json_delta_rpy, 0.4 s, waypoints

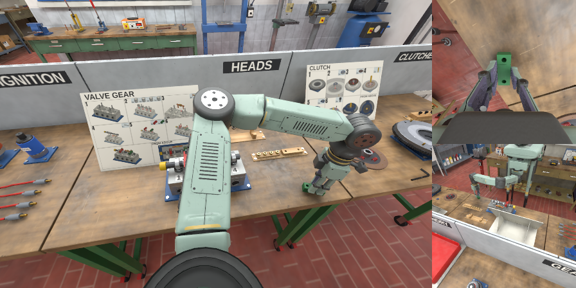R 489 -415 35, 0 0 -100, 90 -44 0, 26. Base. Head -10 44. Camera 237 -14 544, 71 -12 -69, -17 -98 0

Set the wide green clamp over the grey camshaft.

{"arm": {"position": {"x": 0.0, "y": 0.0, "z": 2.0}, "rotation": {"roll": 0.0, "pitch": 0.0, "yaw": -0.2}, "grip": 0.00}, "base": {"forward": 0.4, "left": 0.1, "turn_left": 0.0}, "head": {"pan": 0.1, "tilt": -0.1}}
